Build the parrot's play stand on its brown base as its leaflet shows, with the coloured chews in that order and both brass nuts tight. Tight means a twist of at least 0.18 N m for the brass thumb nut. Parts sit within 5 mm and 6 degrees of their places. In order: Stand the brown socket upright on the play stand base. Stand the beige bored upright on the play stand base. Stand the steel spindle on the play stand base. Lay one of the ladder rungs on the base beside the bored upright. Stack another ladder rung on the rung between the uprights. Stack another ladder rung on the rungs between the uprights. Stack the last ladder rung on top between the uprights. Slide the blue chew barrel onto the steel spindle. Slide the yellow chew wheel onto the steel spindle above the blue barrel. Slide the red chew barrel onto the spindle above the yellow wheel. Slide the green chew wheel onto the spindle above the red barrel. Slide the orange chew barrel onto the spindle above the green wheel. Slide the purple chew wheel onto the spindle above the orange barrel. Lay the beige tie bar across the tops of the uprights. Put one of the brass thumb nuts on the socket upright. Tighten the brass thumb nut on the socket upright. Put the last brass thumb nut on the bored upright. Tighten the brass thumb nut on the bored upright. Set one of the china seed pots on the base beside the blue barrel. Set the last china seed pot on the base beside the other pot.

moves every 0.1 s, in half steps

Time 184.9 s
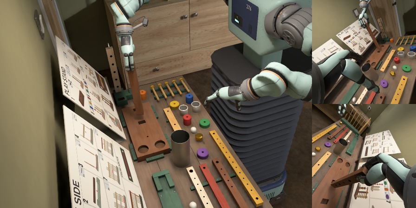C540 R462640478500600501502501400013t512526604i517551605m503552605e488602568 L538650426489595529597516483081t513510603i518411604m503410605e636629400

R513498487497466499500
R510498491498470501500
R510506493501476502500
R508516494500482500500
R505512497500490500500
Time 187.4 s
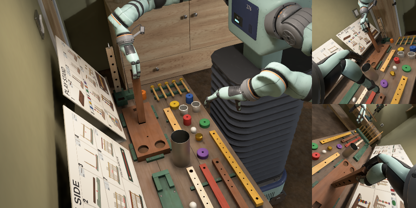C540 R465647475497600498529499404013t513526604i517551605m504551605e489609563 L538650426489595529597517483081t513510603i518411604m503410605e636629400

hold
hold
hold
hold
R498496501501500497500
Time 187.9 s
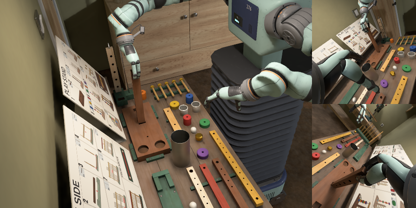C540 R465647475497600498529499404013t513526604i517551605m504551605e489609563 L538650426489595529597517483081t513510603i518411604m503410605e636629400

R494496499501498494500
R497496499502498496500
hold
hold
hold
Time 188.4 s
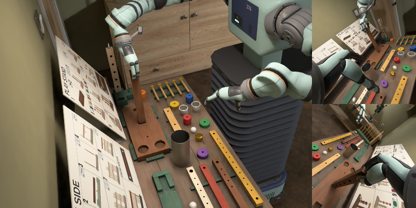C540 R465647474500600500530500405013t513526604i517551605m504551605e489609560 L538650426489595529597517483081t513510603i518411604m503410605e636629400

hold
hold
R501496502
hold
hold
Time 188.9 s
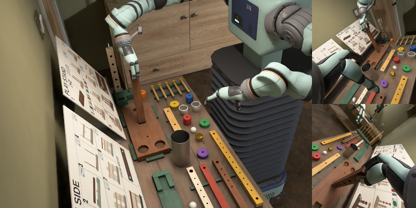C540 R464647474500600500530500405013t513526604i517551605m504551605e489609560 L538650426489595529597517483081t513510603i518411604m503410605e636629400

hold
R499498503
R499500503
R501506502
R502510503
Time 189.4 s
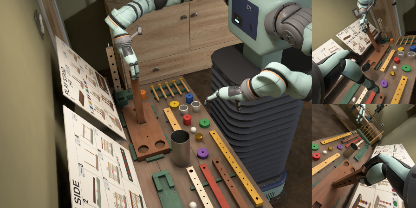C540 R464648474500600500530500405013t513526604i517551605m504551605e489609560 L538650426489595529597517483081t513510603i518411604m503410605e636629400

R502506503
hold
hold
hold
R499500503
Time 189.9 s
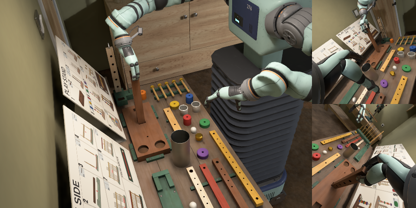C540 R464648474500600499530499405013t513525604i517551605m504551604e489610560 L538650426489595529597517483081t513510603i518411604m503410605e636629400

R499496503i500490497m500496499
R502494503
R503492505499498498500
R503492505
hold
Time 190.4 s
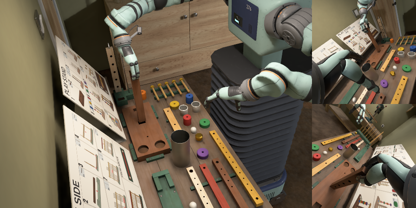C540 R464647474501600499531499405013t513525604i518551605m504552605e489609560 L538650426489595529597516483081t513510603i518411604m503410605e636629400

hold
hold
hold
hold
hold
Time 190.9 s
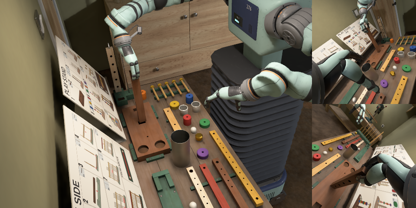C540 R464647474501600499531499405013t513525604i518551605m504552605e489609560 L538650426489595529597517483081t513510603i518411604m503410605e636629400

R502494503497504499500
R502494503494506499500
hold
R502496503
R502496503
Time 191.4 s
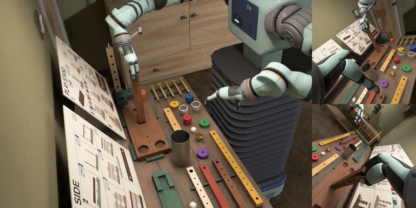C540 R464647475501600497528497404013t513525604i518551605m504552605e489610562 L538650426489595529597517483081t513510603i518411604m503410605e636629400

hold
hold
hold
hold
R499496503
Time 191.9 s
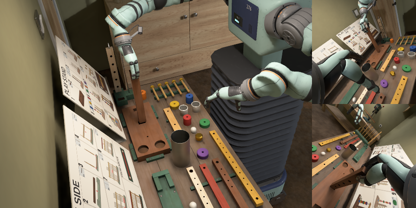C540 R464647475501600497528497404013t513525604i518551605m504552605e489610562 L538650426489595529597517483081t513510603i518411604m503410605e636629400

R494496502
hold
hold
hold
hold
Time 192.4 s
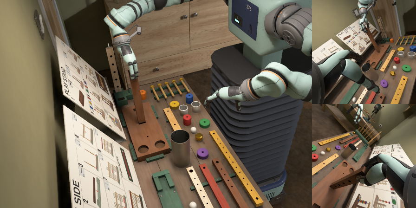C540 R463647474501600497528497404013t513525604i518551605m504552605e489610561 L538650426489595529597517483081t513510603i518411604m503410605e636629400

hold
hold
Rt503516495m500494498
hold
hold
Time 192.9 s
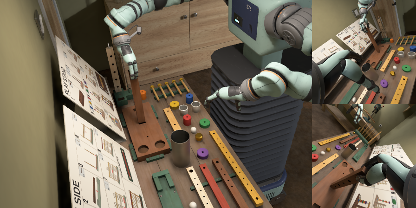C540 R463647474501600497528497404013t514525604i518551605m504551605e489610561 L538650426489595529597517483081t513510603i518411604m503410605e636629400

R504498502
R507502503
R505506504
R502508503
R502506503
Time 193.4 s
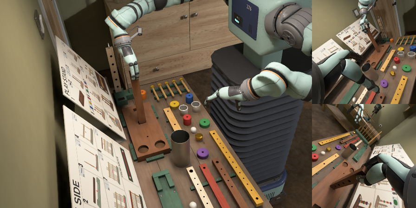C540 R464648474501600497528497404013t514526604i518551605m504551605e489611561 L538650426489595529597517483081t513510603i518411604m503410605e636629400

hold
hold
Rt500515495i499489496
hold
hold
R501500504
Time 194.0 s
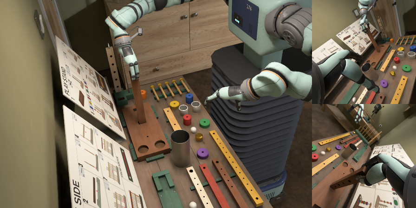C540 R464648474501600497528497404013t514525604i518551605m504551605e489611561 L538650426489595529597517483081t513510603i518411604m503410605e636629400

R501496504
R502494503499496503500
R504492502498490504500
hold
hold
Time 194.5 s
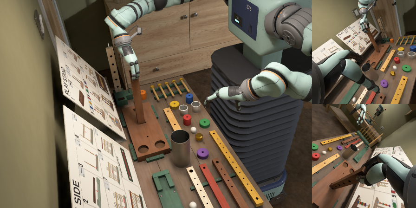C540 R464647474500600496532496405013t514525604i518551605m504551605e489611561 L538650426489595529597516483081t513510603i518411604m503410605e636629400

hold
hold
R502496503
hold
hold
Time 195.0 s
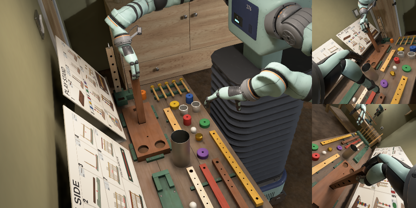C540 R464647474500600496532496405013t514525604i518551605m504551605e489610561 L538650426489595529597517483081t513510603i518411604m503410605e636629400

R501496504
R502498506
R502504506
R501508504
R502504503
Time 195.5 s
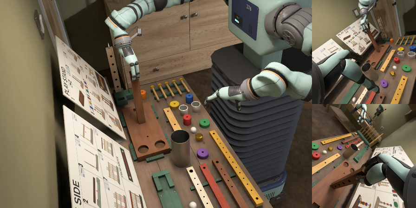C540 R464649475500600496532496405013t514525604i518551605m504551605e489611561 L538650426489595529597517483081t513510603i518411604m503410605e636629400

hold
hold
R502506503e500498500
R503516501
R503518501500502500500
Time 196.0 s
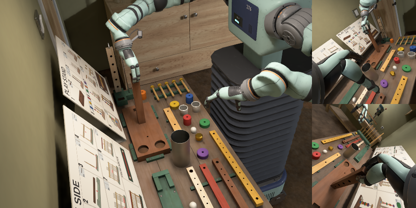C540 R464651475500600496532496405013t514525604i518551605m504551605e489612562 L538650426489595529597517483081t513510603i518411604m503410605e636629400

R502518503
R502510503501502502500
hold
hold
Rt501512497i499492497m500496498
R501500502t500504499i500497499m500499499
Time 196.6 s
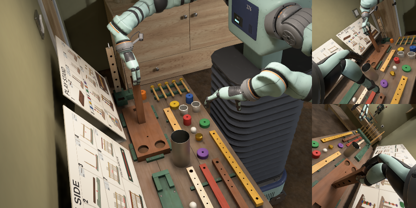C540 R464654475499600497531497405013t513525604i518551605m504551605e489613562 L538650426489595529597517483081t513510603i518411604m503410605e636629400

R502498503t500499500i500501500m500501500
Rt500499500i500501500m500501500
Rt500498500i500502500m500502500
R501498502t500498500i500502500m500503500
Rt500495500i500507500m500507500
R502492503t500490500i500511500m500511500
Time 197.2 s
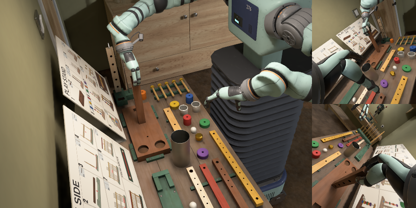C540 R464654475499600497531497405021t513521604i518555605m504556605e489613562 L538650426489595529597517483081t513510603i518411604m503410605e636629400

R502472503t500493500
R502450503
R502440503
R501438504
R495448513
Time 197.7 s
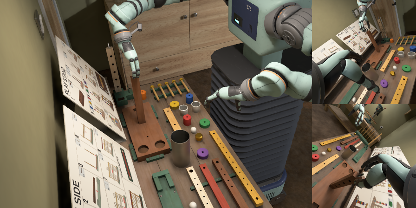C540 R464642475499600497531497405037t513514604i518564605m504565605e489607562 L538650426489595529597517483081t513510603i518411604m503410605e636629400

R489460527
R478470549
R467476568502500499500
R460478585
R454480593e496486551
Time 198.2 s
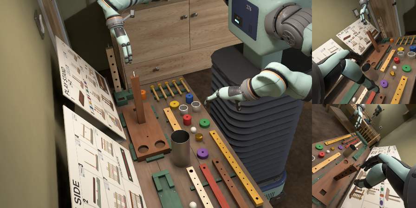C540 R457634489499600497531497405037t513514604i518564605m504565605e487604571 L538650426489595529597517483081t513510603i518411604m503410605e636629400

R452484597503500501500
R452488597
R452496597
R452504597503502501500
R454510593504502499500
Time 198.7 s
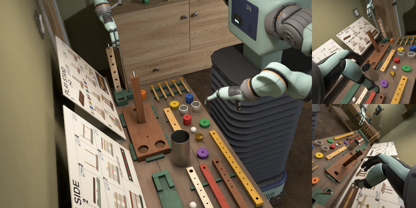C540 R443633515499600498530499405037t513514604i518564605m504565605e487603584 L538650426489595529597517483081t513510603i518411604m503410605e636629400

R457514587
R465520574
R474528558
R485538534
R494542516
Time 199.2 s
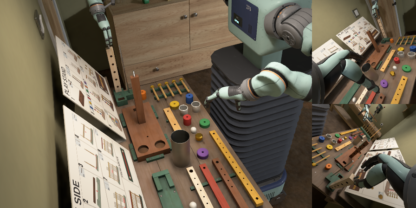C540 R434640532500600499530500405037t513514604i518564605m504565605e488606587 L538650426489595529597517483081t513510603i518411604m503410605e636629400

R500526507
hold
hold
hold
hold
R501510502t500503500i500497500m500497500
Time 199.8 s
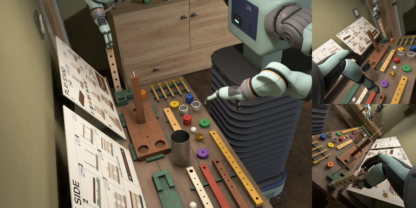C540 R433644533499600500530500405037t513514604i518564605m504565605e488608588 L538650426489595529597517483081t513510603i518411604m503410605e636629400

R503522501t500505500i500495500m500495500
R503526501t499505500i500495500
R504526502502500499500t499505500i500495500m500495500
R504524502t500504500i500495500m500495500
R503522501t500504500i500495500m500495500
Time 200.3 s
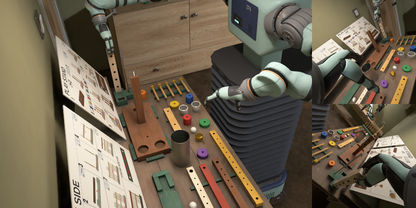C540 R434651533500600501530501405024t513521604i518557605m504558605e488612588 L538650426489595529597516483081t513510603i518411604m503410605e636629400

R503514501t500504500i500495500m500495500
Rt500504500i500495500m500495500
Rt500504500i500494500m500495500
Rt500499500i500496500m500495500
Rt500504499i500497499m500499499
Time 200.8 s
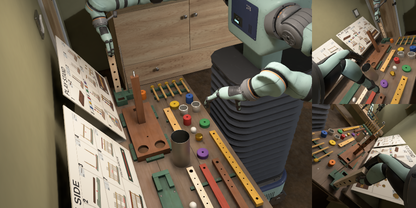C540 R434653533500600501530501405015t513523605i518551606m504551606e488613587 L538650426489595529597517483081t513510603i518411604m503410605e636629400

Rt501511497i499495498m500499499
Rt502518494i499492496m500497498
R502494503t502518494i499490496
R502478503i500489496m500494498
R503460501t501516495
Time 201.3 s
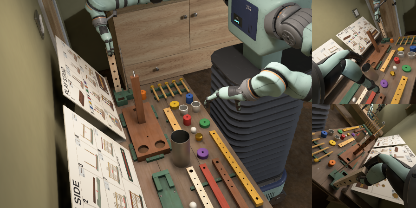C540 R434652533500600501530501405013t513526604i518551605m504552605e488612588 L538650426489595529597516483081t513510603i518411604m503410605e636629400

R503452501
R504452499
R510458491
R517470479
R530484458
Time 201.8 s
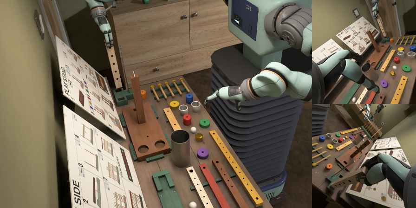C540 R435641530500600501530501405013t512525604i519551605m504552606e488607587 L538650426489595529597516483081t513510603i518411604m503410605e636629400

R542492440
R551494429
R557496420
R557496416
R556494419
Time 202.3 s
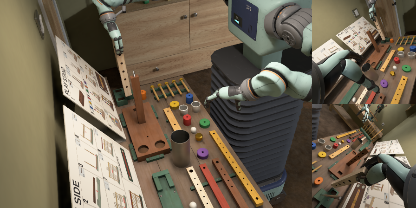C540 R449641510500600501530501405013t512525604i519551605m504552606e487608584 L538650426489595529597516483081t513510603i518411604m503410605e636629400

R550494430
R538498445
R527508465
R517516482
R507512496
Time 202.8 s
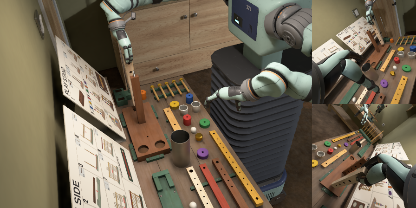C540 R458643496500600501530501405013t512525604i519551605m504552606e487610578 L538650426489595529597517483081t513510603i518411604m503410605e636629400

hold
hold
Rt503516495m500494497
hold
hold
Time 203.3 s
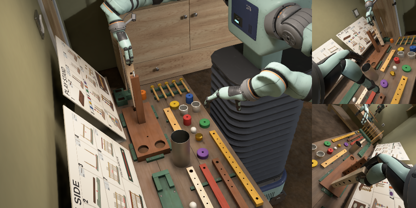C540 R458643496500600501530501405013t513525604i519551605m504551605e487610578 L538650426489595529597517483081t513510603i518411604m503410605e636629400

R502504503498504501500
R504510502497506502500
R502512503495506503500
R502510503
R504506502498502501500
